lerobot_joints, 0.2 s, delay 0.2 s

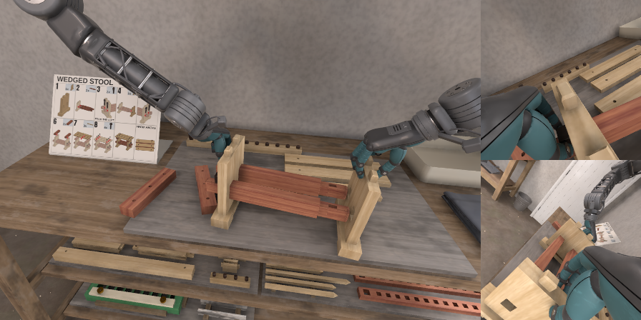R joints 24 81 -90 124 99 -28 -108, 150 -228 206, 11 16 -98, -44 89 9, 19, tips 15 29 124, 24 63 125, 5 62 124, -10 43 56. L joints -53 33 -45 113 -73 -50 121, 64 123 133, 11 -26 -96, -93 -37 0, 7, tips 17 -30 124, 15 -61 125, 7 -45 63, -10 -43 56. Torso joints 625. Base. Camera -451 -290 544, 69 50 -52, 60 -80 4
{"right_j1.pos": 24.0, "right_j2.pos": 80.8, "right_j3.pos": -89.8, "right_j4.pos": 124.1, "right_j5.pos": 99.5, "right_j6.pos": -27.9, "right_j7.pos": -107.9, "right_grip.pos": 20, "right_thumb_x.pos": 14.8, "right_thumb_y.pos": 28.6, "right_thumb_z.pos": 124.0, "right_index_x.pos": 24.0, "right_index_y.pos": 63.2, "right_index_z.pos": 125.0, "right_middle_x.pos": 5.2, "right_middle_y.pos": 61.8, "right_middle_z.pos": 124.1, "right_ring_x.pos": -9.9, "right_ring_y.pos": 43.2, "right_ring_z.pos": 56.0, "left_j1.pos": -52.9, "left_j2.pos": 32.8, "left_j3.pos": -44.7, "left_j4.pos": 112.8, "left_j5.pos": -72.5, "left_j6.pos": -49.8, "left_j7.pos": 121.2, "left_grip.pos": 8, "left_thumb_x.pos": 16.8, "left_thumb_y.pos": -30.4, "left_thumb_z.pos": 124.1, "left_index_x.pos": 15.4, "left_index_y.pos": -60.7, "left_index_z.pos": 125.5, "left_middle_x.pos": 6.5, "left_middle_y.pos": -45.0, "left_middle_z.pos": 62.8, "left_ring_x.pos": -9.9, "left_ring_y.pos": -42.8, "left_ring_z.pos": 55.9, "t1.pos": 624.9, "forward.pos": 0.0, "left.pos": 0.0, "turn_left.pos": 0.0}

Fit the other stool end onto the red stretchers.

{"right_j1.pos": 24.0, "right_j2.pos": 81.0, "right_j3.pos": -89.8, "right_j4.pos": 124.4, "right_j5.pos": 99.4, "right_j6.pos": -27.9, "right_j7.pos": -107.8, "right_grip.pos": 4, "right_thumb_x.pos": 16.2, "right_thumb_y.pos": 48.5, "right_thumb_z.pos": 117.9, "right_index_x.pos": 22.6, "right_index_y.pos": 56.6, "right_index_z.pos": 123.0, "right_middle_x.pos": 5.5, "right_middle_y.pos": 49.8, "right_middle_z.pos": 118.4, "right_ring_x.pos": -9.9, "right_ring_y.pos": 43.2, "right_ring_z.pos": 56.0, "left_j1.pos": -52.8, "left_j2.pos": 32.8, "left_j3.pos": -44.5, "left_j4.pos": 112.1, "left_j5.pos": -72.6, "left_j6.pos": -49.8, "left_j7.pos": 121.8, "left_grip.pos": 0, "left_thumb_x.pos": 21.2, "left_thumb_y.pos": -61.4, "left_thumb_z.pos": 111.0, "left_index_x.pos": 21.5, "left_index_y.pos": -31.6, "left_index_z.pos": 112.4, "left_middle_x.pos": 6.5, "left_middle_y.pos": -45.1, "left_middle_z.pos": 62.8, "left_ring_x.pos": -9.9, "left_ring_y.pos": -42.8, "left_ring_z.pos": 55.8, "t1.pos": 624.6, "forward.pos": -0.1, "left.pos": -0.1, "turn_left.pos": 0.0}
